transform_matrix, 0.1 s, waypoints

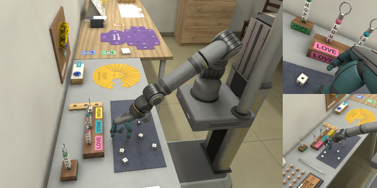R 517 272 38, 10 32 -94, 95 -30 0, 23, tips 13 15 104, 13 64 105, 5 37 62. Camera 546 812 665, -15 -78 -60, -99 15 5
matrix: 0.281 0.955 0.096 0.517 0.899 -0.297 0.320 0.272 0.334 -0.003 -0.942 0.038; gripper: 0.023; thumb: 0.013 0.015 0.104; index: 0.013 0.064 0.105; middle: 0.005 0.037 0.062

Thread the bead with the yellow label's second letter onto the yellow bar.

matrix: 0.304 0.946 0.109 0.508 0.889 -0.323 0.325 0.293 0.343 -0.002 -0.939 0.035; index: 0.013 0.064 0.106
